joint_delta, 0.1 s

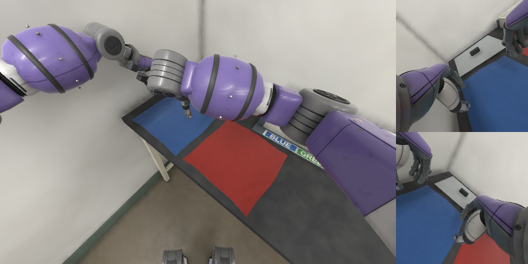R joints 96 11 -76 99 32 -114 102, 521 14 104, 1 0 -100, 86 -52 1, 36, tips 15 21 125, 21 73 125, 4 72 125, -13 73 122. L joints 104 42 -79 82 79 -52 1, 633 146 104, 1 -1 -100, -79 62 -1, 36, tips 15 -21 124, 21 -72 125, 4 -72 125, -13 -73 122. Torso joints 398. Base. Head 0 54. Camera 170 0 468, 58 0 -81, 0 -100 0

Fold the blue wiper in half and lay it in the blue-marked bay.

R514505457491521531532501t500500500i500500500m500500500r500500500 L485498496493494517494501t500500500i500500500m500500500r500501500 B500500500
